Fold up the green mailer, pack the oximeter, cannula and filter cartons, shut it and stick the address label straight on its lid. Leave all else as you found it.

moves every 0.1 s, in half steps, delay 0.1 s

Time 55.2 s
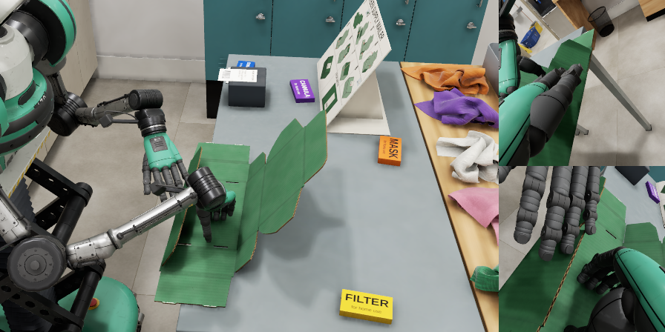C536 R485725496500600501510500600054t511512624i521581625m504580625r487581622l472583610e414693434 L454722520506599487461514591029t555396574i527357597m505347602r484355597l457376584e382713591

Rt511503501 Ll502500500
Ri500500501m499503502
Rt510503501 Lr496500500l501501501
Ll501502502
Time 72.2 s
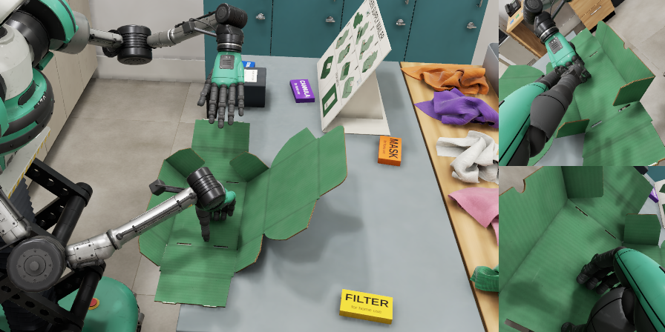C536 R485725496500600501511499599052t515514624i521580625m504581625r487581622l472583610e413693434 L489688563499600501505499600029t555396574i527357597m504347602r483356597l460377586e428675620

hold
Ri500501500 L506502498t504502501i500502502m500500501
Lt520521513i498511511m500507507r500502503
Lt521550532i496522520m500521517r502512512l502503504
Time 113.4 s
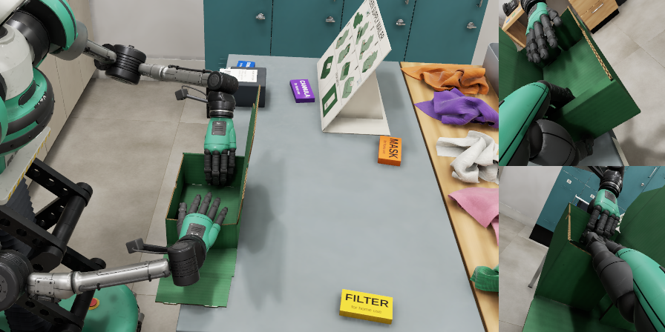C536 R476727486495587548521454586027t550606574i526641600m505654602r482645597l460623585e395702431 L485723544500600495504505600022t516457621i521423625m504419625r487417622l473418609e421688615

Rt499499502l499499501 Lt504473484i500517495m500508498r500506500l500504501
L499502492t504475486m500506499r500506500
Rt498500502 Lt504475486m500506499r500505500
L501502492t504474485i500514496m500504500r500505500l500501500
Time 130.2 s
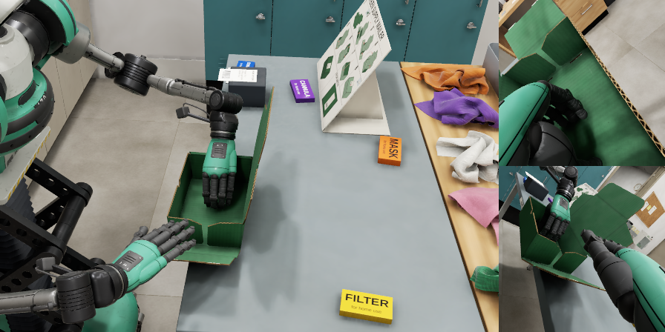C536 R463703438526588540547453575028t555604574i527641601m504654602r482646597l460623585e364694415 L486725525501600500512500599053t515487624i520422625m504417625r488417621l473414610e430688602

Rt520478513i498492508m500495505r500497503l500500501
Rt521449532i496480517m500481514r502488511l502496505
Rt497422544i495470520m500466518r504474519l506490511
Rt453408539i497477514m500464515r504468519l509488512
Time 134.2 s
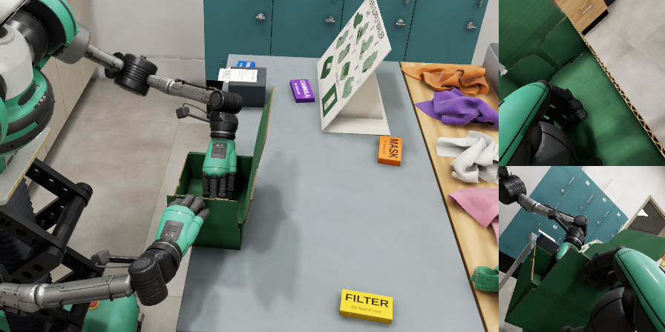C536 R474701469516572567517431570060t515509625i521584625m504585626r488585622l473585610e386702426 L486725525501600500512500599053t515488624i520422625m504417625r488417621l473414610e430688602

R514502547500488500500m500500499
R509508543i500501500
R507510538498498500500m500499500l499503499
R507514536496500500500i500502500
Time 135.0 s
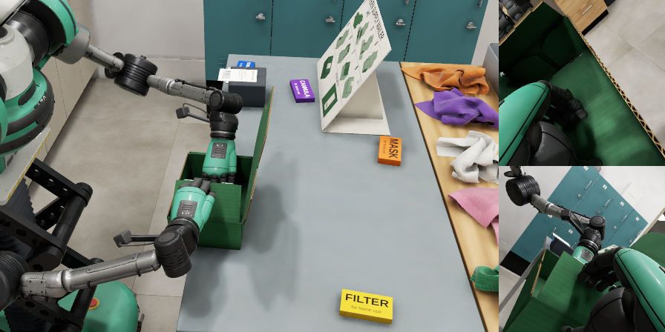C536 R477705485509576564510435575060t515509625i521585625m504583625r488585622l473584611e394702431 L486725525501600500512500599053t515488624i520422625m504417625r488417621l473414610e430688602

R503534516476500504500i500499500m500502500
R505534510472500504500m500502500
R504534506470500504500
R502524502478500504500
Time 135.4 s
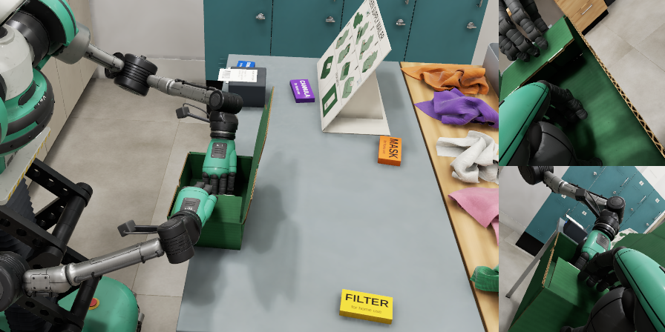C536 R477712488507586551512448585061t515509625i521585625m504585625r488585622l473586610e395701430 L486725525501600500512500599053t515488624i520422625m504417625r488417621l473414610e430688602

R502512500490500501500
R502504500496500500500
Rm500499500
hold
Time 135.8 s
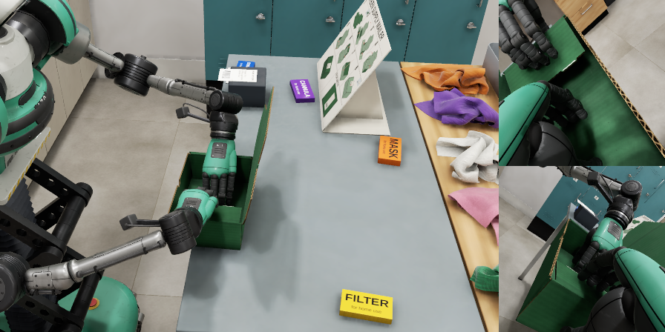C536 R477715488506590542512457590061t515509625i521585625m504586625r488585622l473586610e396700429 L486725525501600500512500599053t515488624i520422625m504417625r488417621l473414610e430688602

Rt500501500m500500501r500499500l500504499
R504506498498500500500t500505500r500495500l500500499
R506510494494500502500
R507512491490500503500r500495500l500497500
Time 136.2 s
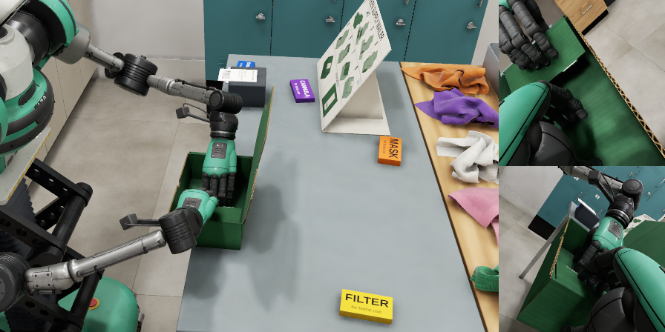C536 R477715487506591541512459590059t515511625i521585625m504586626r488583622l473587610e396700429 L486725525501600500512500599053t515488624i520422625m504417625r488417621l473414610e430688602

R509512489488500503500t500504500m500500499r499500500l500496500
R511512489488500501500t500504500r499500500l500496500
R509514489488502501500l500496500
R509514489490502503500t500503500i500499500r500499500l500497500
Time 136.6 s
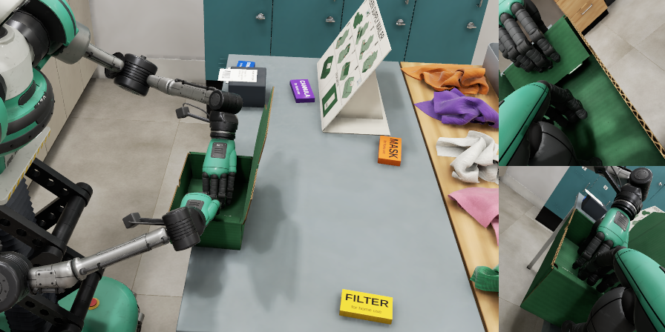C536 R478717486505594534512466593055t515516625i521586625m504587625r487584622l473582609e398699428 L486725525501600500512500599053t515487624i520422625m504417625r488417621l473414610e430688602

R509512489490502503500t499503500r500499500l500496500
R509512491488500501500t499503500r500499500
R510512493488500501500t500503500r500499500l500496500
R510512495488502503500t500503500l500502500
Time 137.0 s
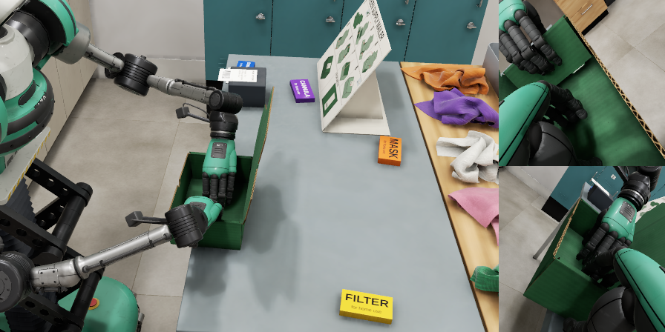C536 R479719484504596527512473596052t515519625i521586625m504587625r487584622l473579609e399697427 L486725525501600500512500599053t515487624i520422625m504417625r488417621l473414610e430688602

R510512495488502503500t500503500l499502500
R510512495488502503500t500503500
R510510497490500503500t500503500r500499500
R510510501490500503500t500503500r500499500
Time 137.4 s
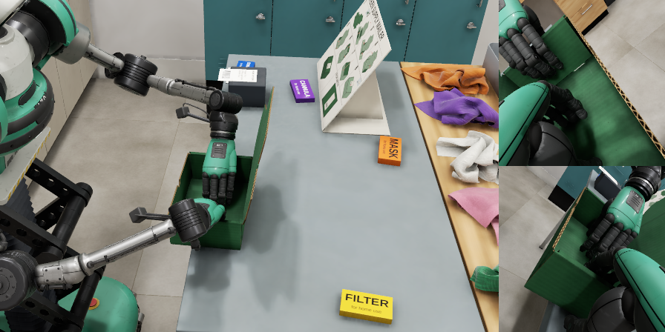C536 R480721483503598519513481597048t515523625i521585625m504587625r488585622l473582609e401696427 L486725525501600500512500599053t515487624i520422625m504417625r488417621l473414610e430688602

R510510503490502503500t500503500
R510508501490502503500t500503500r500499500
R510508501490500501500t500503500
R510508501488500501500t500503500r500499500
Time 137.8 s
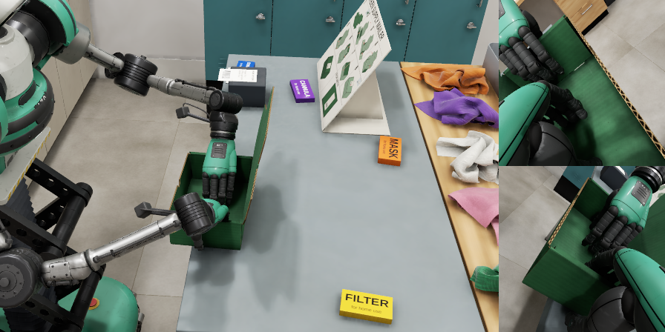C536 R482723483502599512514488598045t515526625i521585625m504587625r488585621l473581609e404695428 L486725525501600500512500599053t515487624i520422625m504417625r488417621l473414610e430688602

R510508501488500503500t500503500
R508506501492500503500t500503500
Rt500503500
Rt500503500
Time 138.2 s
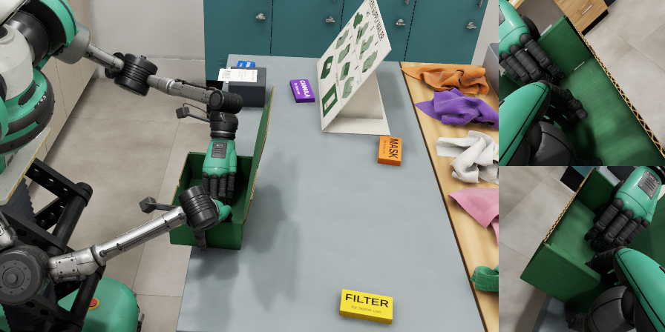C536 R483724483501600505514495599041t515530625i521585625m504587625r488585621l472581609e407694428 L486725525501600500512500599053t515487624i520422625m504417625r488417621l473414610e430688602

R502502500
Rt500502500
Rt499502500
Rt499503500
hold
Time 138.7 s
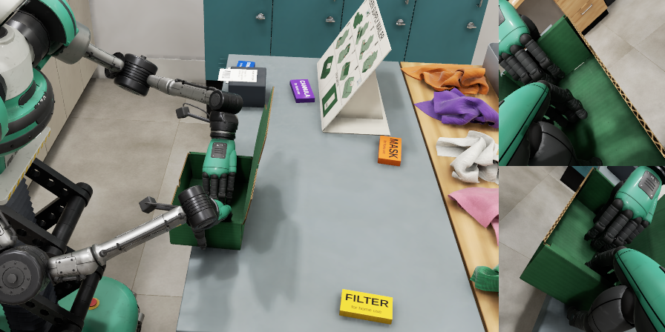C536 R483724483501600505514495599038t515533625i521585625m504587625r488585621l472581609e407694428 L486725525501600500512500599053t515487624i520422625m504417625r488417621l473414610e430688602

Rt500503500
Rt500503500
Rt500503500
Rt500503500
Rt500503499
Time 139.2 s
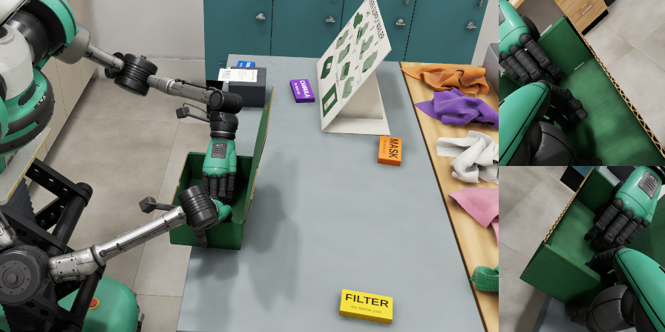C536 R483724483501600505514495599034t515537625i521585625m504587625r488585621l472581609e407694428 L486725525501600500512500599053t515487624i520422625m504417625r488417621l473414610e430688602

Ri500497500m500499500l500501500
R502500498t502519492i500488500m500494500r500497500
Rt505534482i499479498m500489499r500495500l500499500
R502498500t506539476i499475496m500487498r500494500l500498500
R502496502t506536477m500490498r500494499
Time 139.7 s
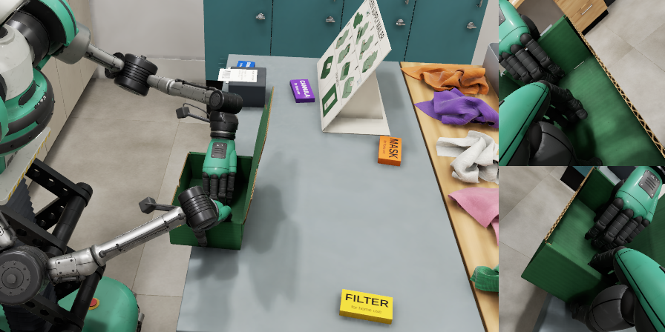C536 R483724483501600505514495599025t515542623i521581626m504583625r488583622l472582609e407694428 L486725525501600500512500599053t515488624i520422625m504417625r488417621l473414610e430688602

R502494502t506536477i499477495m500490498r500494499l500498500
Rt506536478i500478495m500491498r500494499l500498500
Rr500494500l500498500
Rt506535478m500494499r500495500l500497500
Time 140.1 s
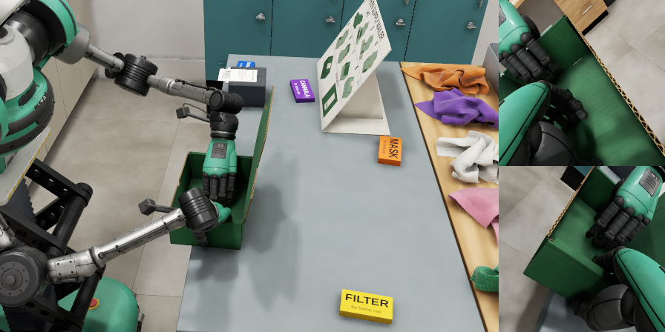C536 R483724482501600505514495599012t515547621i521573625m504575624r488577621l473579609e406694428 L486725524501600500512500599053t515489624i521423625m504417625r488417621l473414610e430688602

R503492510t505533480i499484496m500495500r500496500
Rr500496500l500497500
Rt504532481i499485496m500495499r500496500l500497500
R505492508503500488500t503526486i500489497m500497499
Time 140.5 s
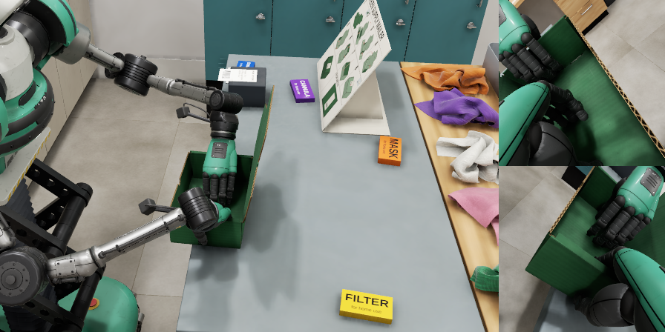C536 R483724482501600504514496599004t515551621i521569624m504571624r488572621l473577609e407694428 L486725525501600500512500599054t515491624i521425625m504417625r488417621l473414610e430688602

R506490506502500474500t502518492i500493499m500499500r500497500
R508490501501500466500t501513495i500496499m500501500
R508490499501500462500t501509496i500497499m500501500r500498499
R508490499501498462500t500507497i500498499m500501500l500499500
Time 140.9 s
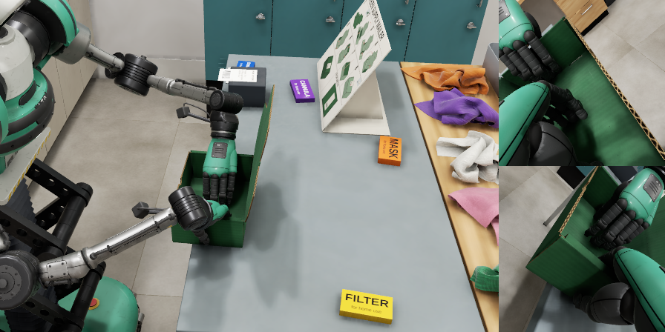C536 R484724482515599504513494599005t516551623i521570625m504572624r487572622l473575609e402695426 L486725525501600500511500599056t515492624i520422625m504417625r488417621l473414610e430688602

R508492497501498464500m500499500
R508494495501500464500t498506498i500498500m500500501r500498500
R508498495499500464500t498505498
R510498493499500464500
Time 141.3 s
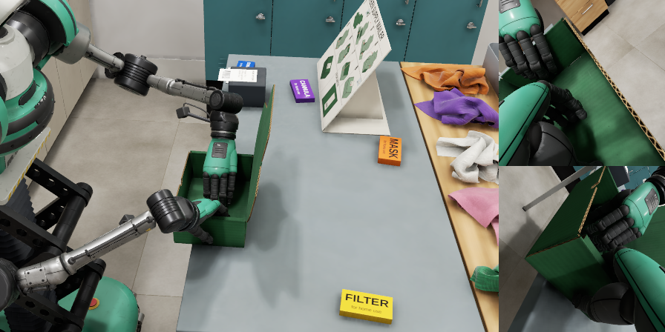C536 R486722481540591504509491599006t516550623i521571624m504573624r487573621l473574609e393697423 L486725525501600500511500599057t515491624i520422625m504417625r488417621l473414610e430688602

R510500493499500466500t499504499
R508500493500500476500t499503499i499498500m500500499
hold
Rt499504498i500495499m500497499
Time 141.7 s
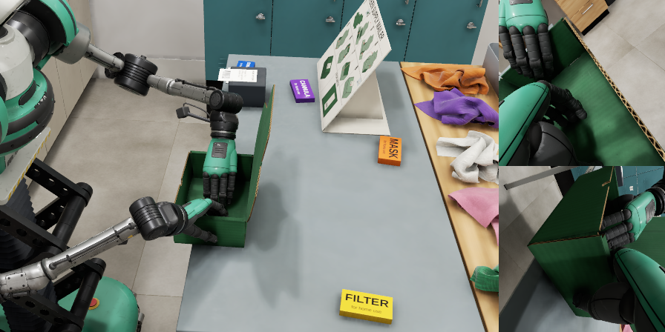C536 R488721481560580504507490599007t516551623i521572625m504574625r487573622l473575609e385698421 L486725525501600500511500599056t515491624i520422625m504417625r488417621l473414610e430688602

Rt499504499i500495499
Rr501496499
R504506494m500498500
R504512494
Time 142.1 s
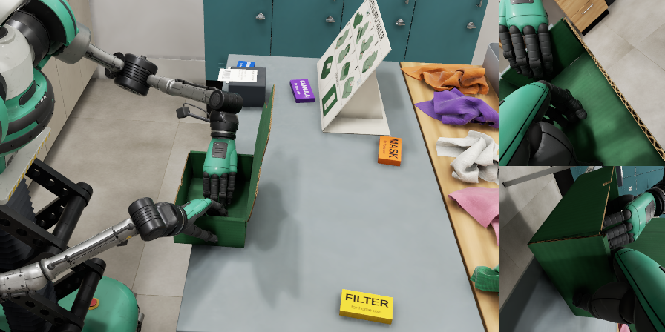C536 R488721481561579504507490599006t516551623i521572625m504573625r487573622l473575609e385698421 L486725525501600500511500599056t515491624i520422625m504417625r488417621l473414610e430688602

R504518494r500497499
R504524494
R504526494500500500500
R504530494t501505498
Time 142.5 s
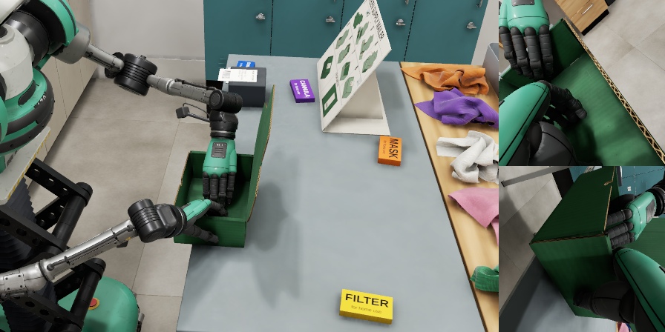C536 R488722481561579504507489599006t514551623i521571625m504573625r488573622l473575609e385699422 L486725525501600500511500599057t514491624i520420626m504417625r488417621l473414610e430688602

R504532494
R503534492498500502500t502507497m500499500r500499500
R503534492
R503536492
